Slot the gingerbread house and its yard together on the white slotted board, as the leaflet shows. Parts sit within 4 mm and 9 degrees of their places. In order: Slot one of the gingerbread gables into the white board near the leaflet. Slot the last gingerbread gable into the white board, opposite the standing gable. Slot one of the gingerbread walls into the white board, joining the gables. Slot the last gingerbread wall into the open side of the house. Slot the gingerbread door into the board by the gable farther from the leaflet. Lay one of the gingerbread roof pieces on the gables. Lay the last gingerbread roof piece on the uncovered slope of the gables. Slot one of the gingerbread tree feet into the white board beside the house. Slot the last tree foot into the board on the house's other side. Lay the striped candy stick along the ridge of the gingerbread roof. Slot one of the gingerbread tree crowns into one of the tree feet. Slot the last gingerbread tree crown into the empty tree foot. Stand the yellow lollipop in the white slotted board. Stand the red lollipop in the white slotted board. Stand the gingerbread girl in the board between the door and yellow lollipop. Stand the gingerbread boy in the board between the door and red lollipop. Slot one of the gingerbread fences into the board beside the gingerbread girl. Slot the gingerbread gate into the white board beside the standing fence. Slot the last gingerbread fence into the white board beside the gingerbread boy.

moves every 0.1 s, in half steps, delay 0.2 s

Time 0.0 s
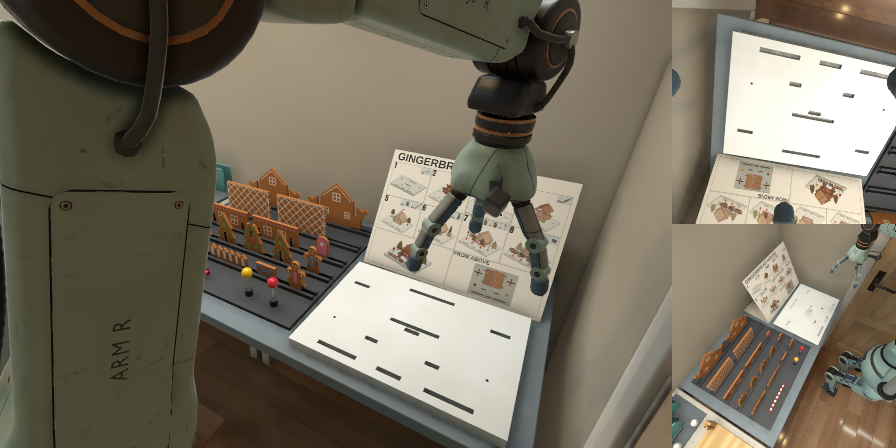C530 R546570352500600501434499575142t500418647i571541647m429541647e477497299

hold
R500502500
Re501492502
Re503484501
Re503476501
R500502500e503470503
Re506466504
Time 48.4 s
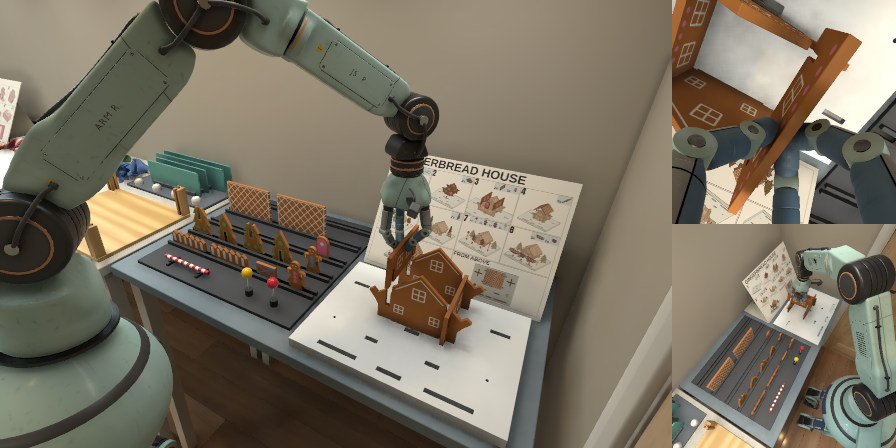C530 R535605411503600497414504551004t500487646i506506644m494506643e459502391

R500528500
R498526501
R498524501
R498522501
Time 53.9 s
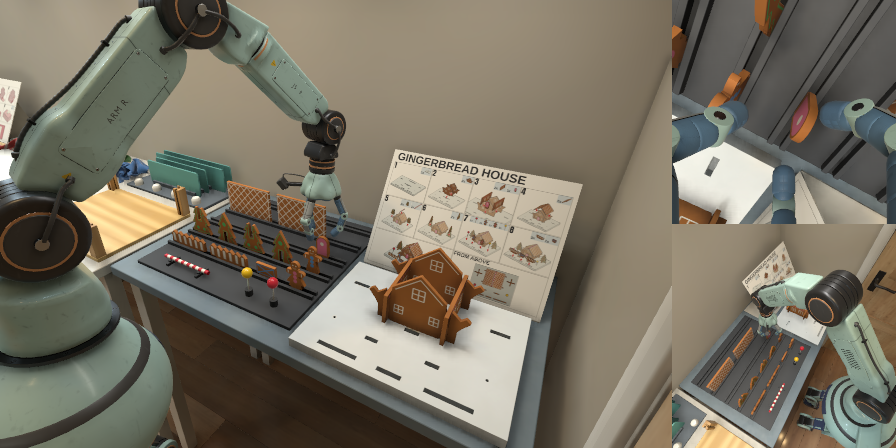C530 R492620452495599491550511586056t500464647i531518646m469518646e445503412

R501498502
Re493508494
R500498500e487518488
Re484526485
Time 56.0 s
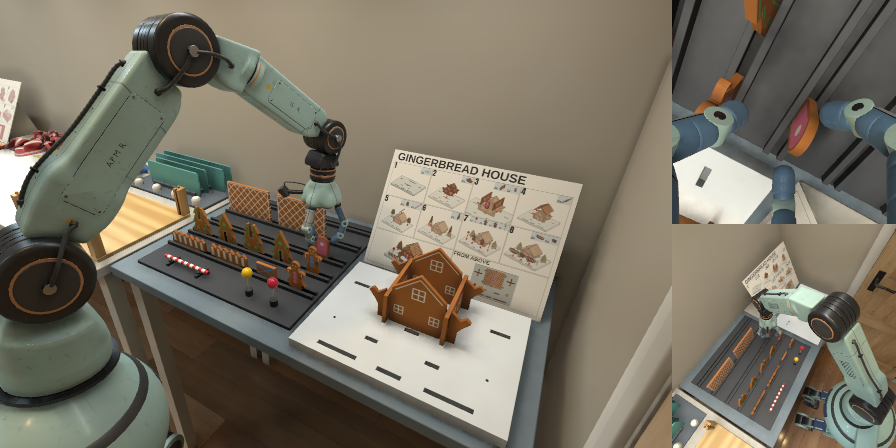C530 R492627452495599491550511586056t500464647i531518646m469518646e441517409

R501518502
hold
hold
hold
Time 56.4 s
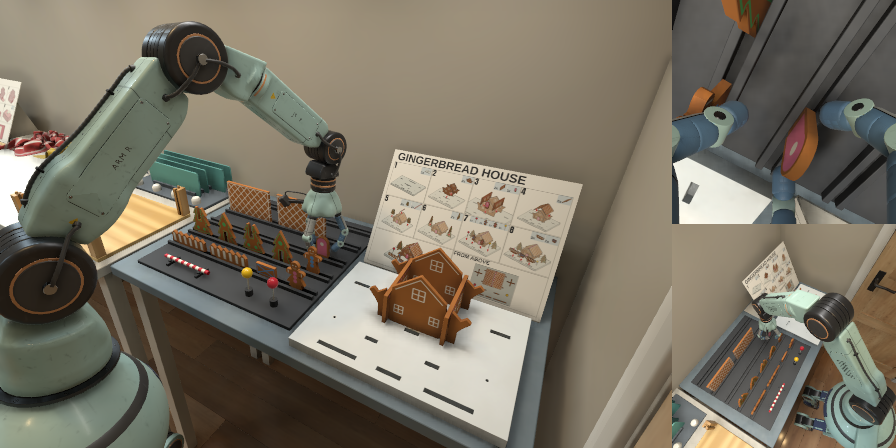C530 R492631453495599491550511586056t500464647i531518646m469518646e443519411

Rt500509500i495497501m505497501
hold
Rt500509500i495497501m506497501
Rt500505500i494496500m507496500
Ri495496499
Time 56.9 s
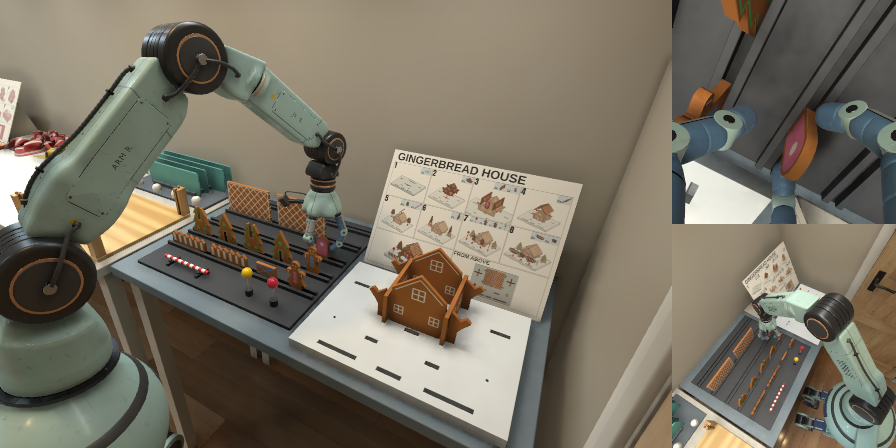C530 R492631453495599491550511586044t500473647i527516647m473515647e443519411

hold
Ri493497498m507497498
Ri491497498m509497497
Ri490498498m511497496
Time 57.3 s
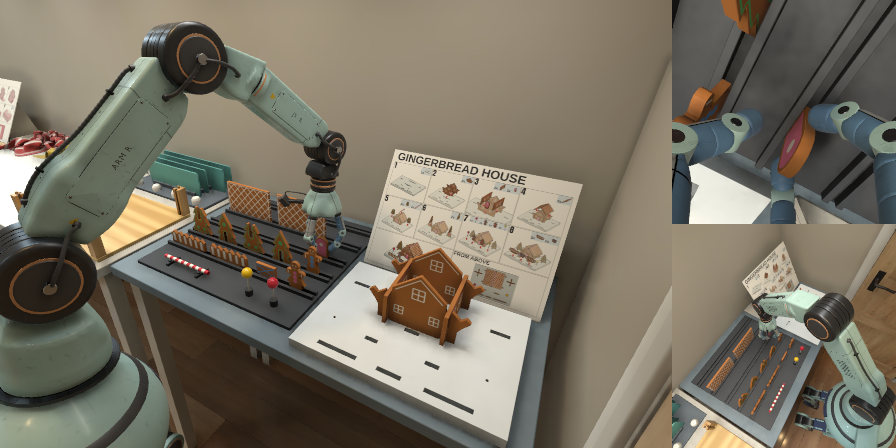C530 R492631453495599491550511586037t500475647i525513647m476513648e443519411

Ri489499498m512498496
Ri488500497m513500496
Ri487501496
R500498500
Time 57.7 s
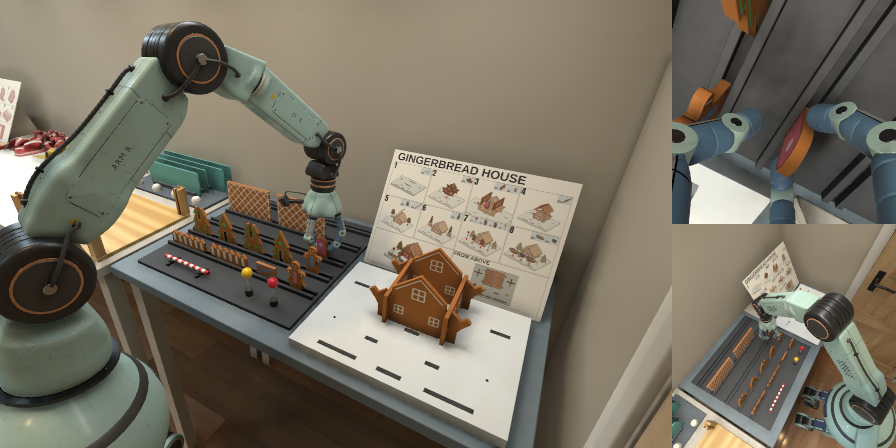C530 R492631453495599491550511586036t500475647i524512648m477512647e443519411

R499480498
R501460497502498499500
R503446490
R505442479500500500500
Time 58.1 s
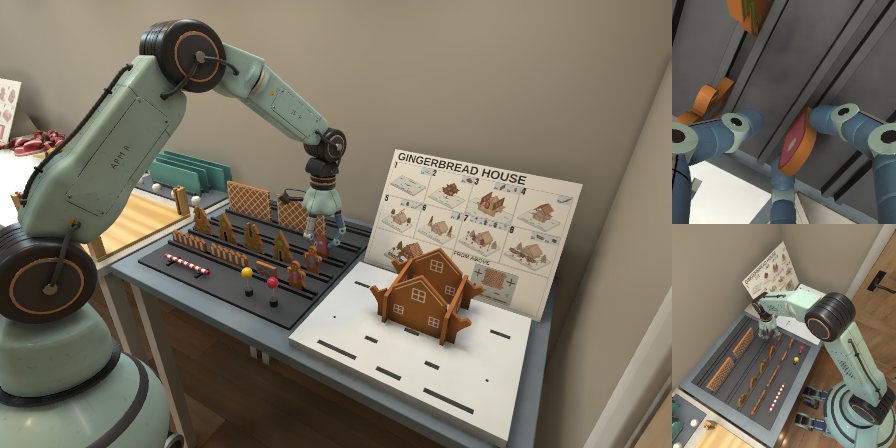C530 R492627453495599491550510586037t500475647i524515648m477512647e441517409

R512444457
R519446436
R525450416
R527458405502500499500
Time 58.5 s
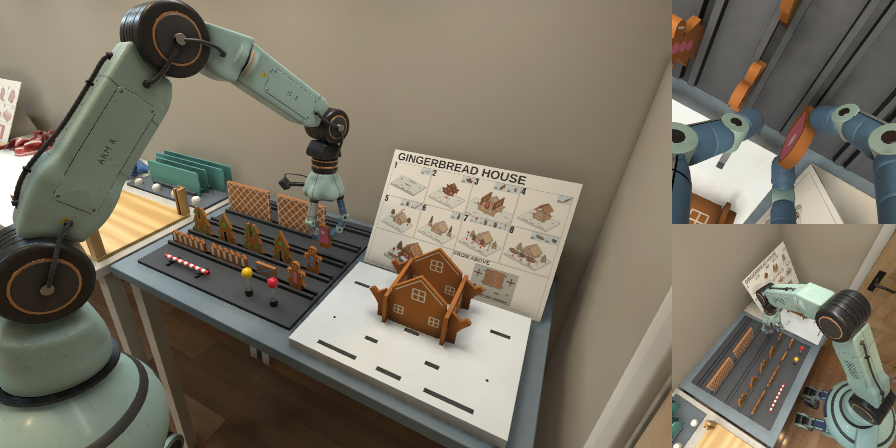C530 R495615444495600492550510586037t500475647i524515648m477512647e438511402

R527470400505500496500
R529478398509500495500
R529486393512500493500
R530492395514500491500
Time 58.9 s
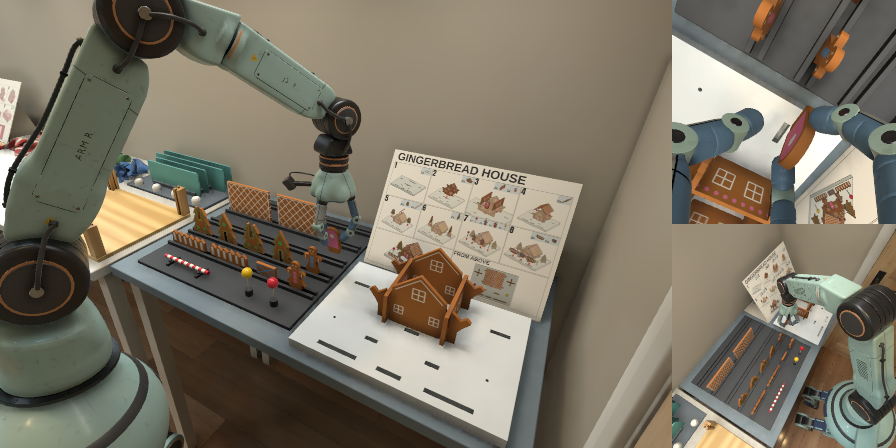C530 R501608423497600496550505587037t500475647i524515648m477512647e435503391

R532500395516500490500
R532508397516500490500
R538518401516500490500
R545526409516502490500
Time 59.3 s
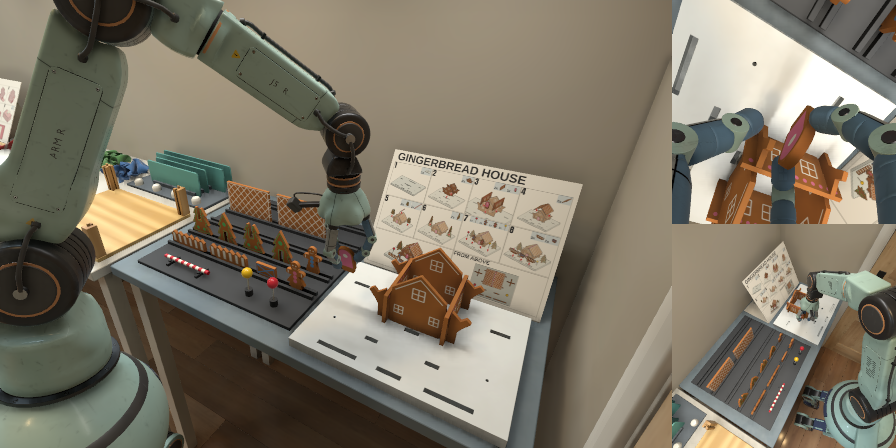C530 R508608400504600509550490586037t500475647i524515648m477512647e433500381

R555532422514502491500
R559536440512500491500
R568542460512500491500
R573544479510500492500
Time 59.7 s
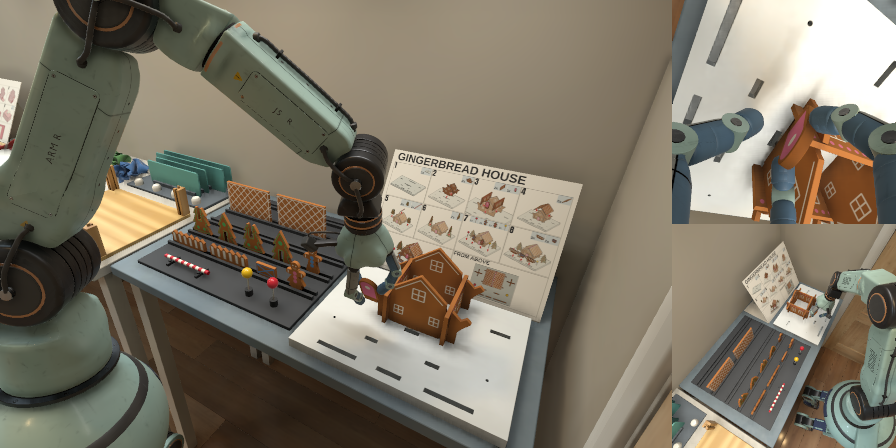C530 R520614384511597520549478584037t500475647i524515648m477512647e442503375

R573546497509500495500
R562544505505500496500
R537540508
R513530506
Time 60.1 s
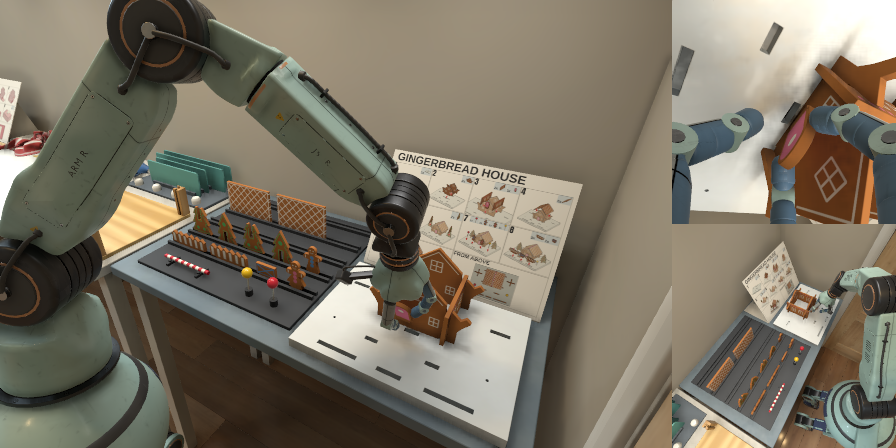C530 R535624381514596526548471583037t500475647i524515648m477512647e456512372

R501516504
R501506502
hold
hold
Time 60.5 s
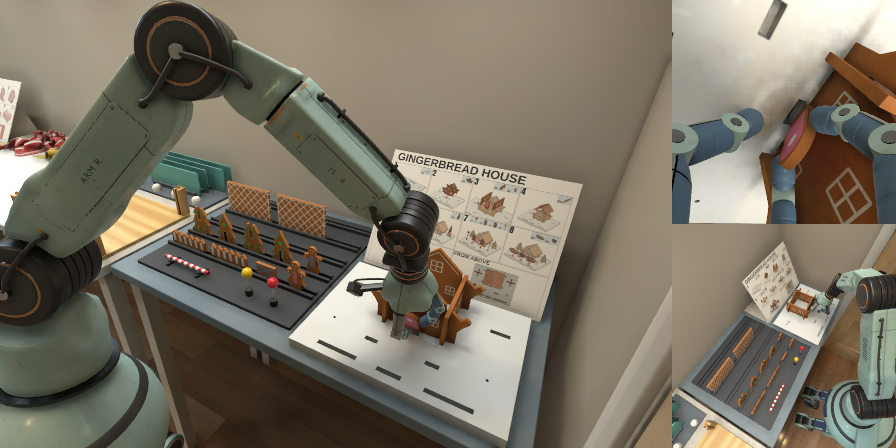C530 R536628382515596525548471583037t500475647i524515648m477512647e459514372

R500498500498500501500
R502498499496498501500
R503498501494498502500
R503498501495498504500
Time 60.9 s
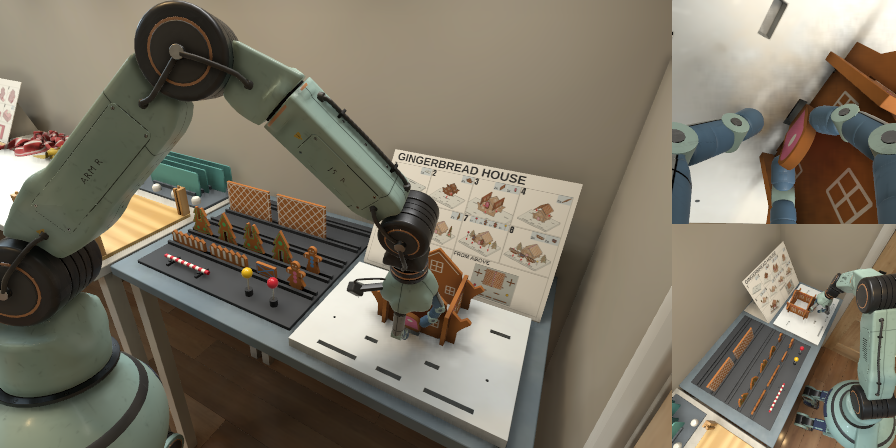C530 R537628382514596524548472583037t500475647i524515648m477512647e459515373

R502498499495498504500
R500500500494498502500
R501502502496498501500
R501504502
